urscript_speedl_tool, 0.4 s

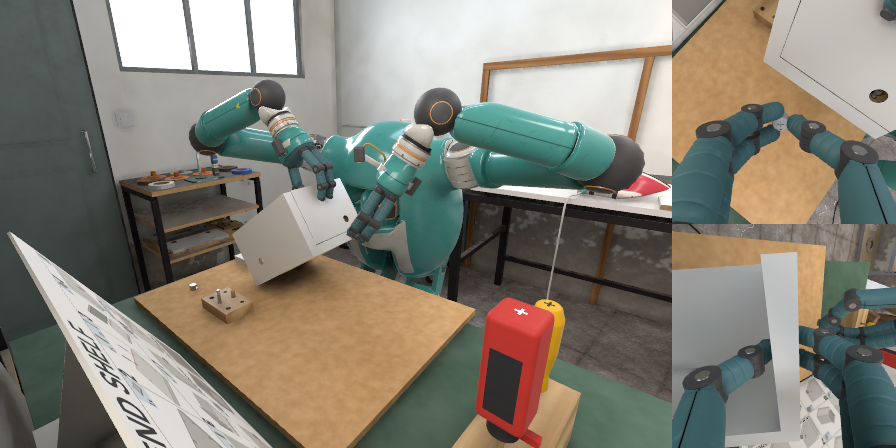R -38 174 691, 44 81 -39, 61 -58 -53, 11, tips 0 -14 144, 12 14 146, -12 15 146. L 35 215 597, -53 85 6, 13 1 99, 3, tips 0 11 145, 12 -8 147, -12 -11 147. Base. Camera 391, -1 32 95, 100 3 0

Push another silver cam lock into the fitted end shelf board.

speedl(in_tool([-0.001, -0.090, -0.141, -0.73, 0.01, 0.01]), a=5) # right
rq_move(254) # right
set_thumb([0.000, 0.000, 0.000]) # right
set_index([0.000, 0.000, 0.000]) # right
set_middle([0.000, 0.000, 0.000]) # right
speedl(in_tool([0.156, 0.153, -0.063, -0.37, 0.00, 0.59]), a=5) # left
rq_move(255) # left
set_thumb([0.000, 0.000, 0.000]) # left
set_index([0.000, 0.000, 0.000]) # left
set_middle([0.000, 0.000, 0.000]) # left
set_base([0.000, 0.000, 0.000])
